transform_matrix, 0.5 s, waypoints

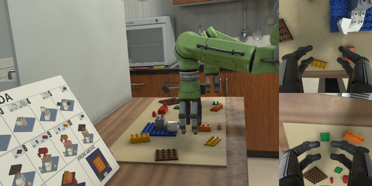R 397 -362 61, 0 0 -100, -15 99 0, 23, tips 18 -19 131, 18 20 131, -18 19 131, -18 -19 131. L 412 88 54, 0 0 -100, 2 -100 0, 68, tips 18 42 147, 18 -42 147, -18 -41 147, -18 42 147. Base. Camera 234 1015 366, 35 -92 -20, -94 -34 -8
right matrix: -0.988 -0.152 0.001 0.397 -0.152 0.988 -0.004 -0.362 0.000 -0.004 -1.000 0.061; gripper: 0.023; thumb: 0.018 -0.019 0.131; index: 0.018 0.020 0.131; middle: -0.018 0.019 0.131; ring: -0.018 -0.019 0.131
left matrix: 1.000 0.024 0.001 0.412 0.024 -1.000 -0.002 0.088 0.001 0.002 -1.000 0.054; gripper: 0.068; thumb: 0.018 0.042 0.147; index: 0.018 -0.042 0.147; middle: -0.018 -0.041 0.147; ring: -0.018 0.042 0.147
base: 0.000 0.000 0.000

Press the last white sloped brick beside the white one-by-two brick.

right matrix: -0.988 -0.152 0.001 0.397 -0.152 0.988 -0.004 -0.362 0.000 -0.004 -1.000 0.062; index: 0.018 0.020 0.130; ring: -0.018 -0.019 0.130
left matrix: 0.996 0.093 -0.001 0.416 0.093 -0.996 -0.001 0.086 -0.001 0.001 -1.000 0.066; gripper: 0.049; thumb: 0.018 0.031 0.147; index: 0.018 -0.031 0.147; middle: -0.018 -0.030 0.147; ring: -0.018 0.031 0.147
